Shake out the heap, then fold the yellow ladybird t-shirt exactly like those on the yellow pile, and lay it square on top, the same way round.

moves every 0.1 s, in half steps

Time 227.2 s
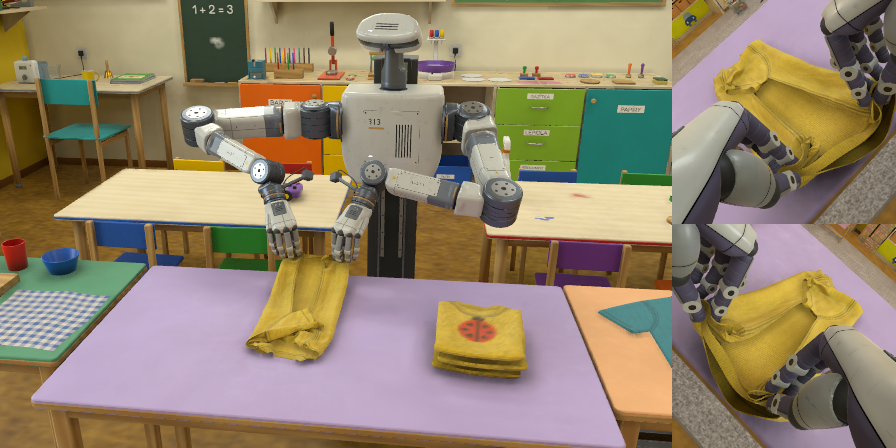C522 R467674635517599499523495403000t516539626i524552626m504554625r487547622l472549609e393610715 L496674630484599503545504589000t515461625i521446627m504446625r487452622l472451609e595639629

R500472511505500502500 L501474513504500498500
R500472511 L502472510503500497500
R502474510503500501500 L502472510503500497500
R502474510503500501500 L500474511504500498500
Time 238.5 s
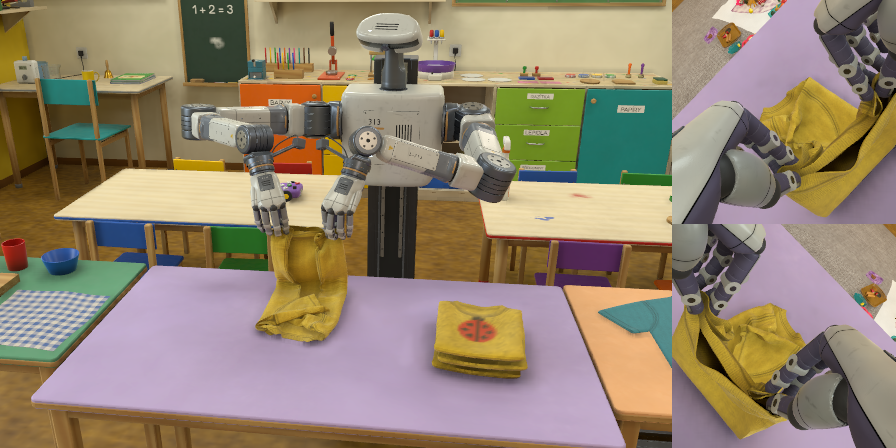C522 R462647606513598515523512403000t516539625i524552626m504554625r487547622l472549609e399601689 L492647601492598518545487588000t515461625i521446627m504446625r487452622l472451609e587621624

R494506455 L495506452
R494508455 L494508455
R494508455 L494508455
R494510455498500501500 L494510455498500501500
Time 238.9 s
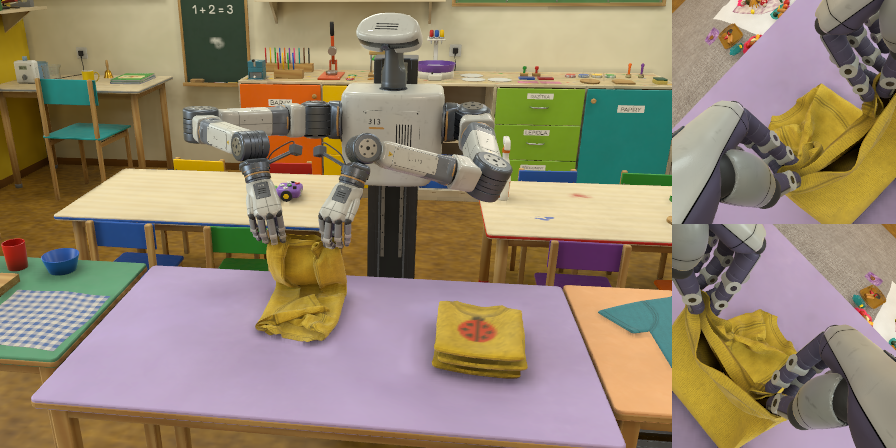C522 R461648597513598515523512403000t516539625i524552626m504554625r487547622l472549609e402601683 L491649592492598518545487588000t515461625i521446627m504446625r487452622l472451609e585621624

R493514457 L494512455
R493518457 L495518457e489496500
R494522459 L493522457498500501500
R494524459497500499500 L494526459
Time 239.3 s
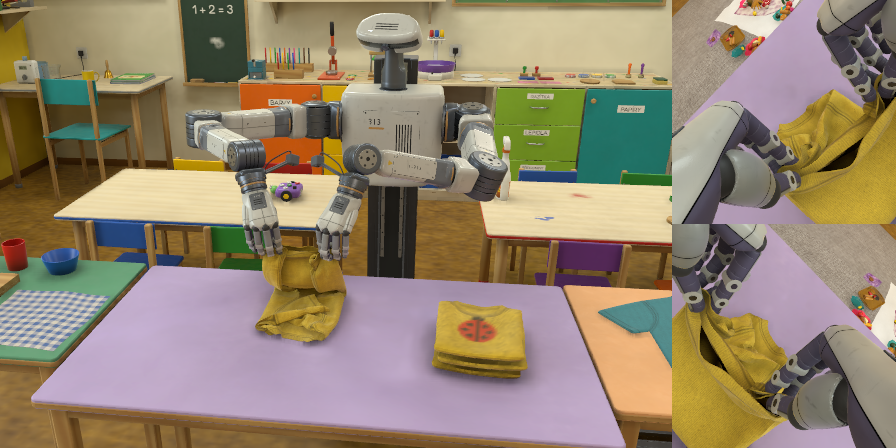C522 R459652589513598515523511403000t516539625i524552626m504554625r487547622l472549609e405603677 L490653583492598517546488588000t515461625i521446627m504446625r487452622l472451609e582620624

R495526461 L495528461
R495530463 L495530463498498501500
R496530465 L495530463
R495534467e516508480 L496532465498500501500
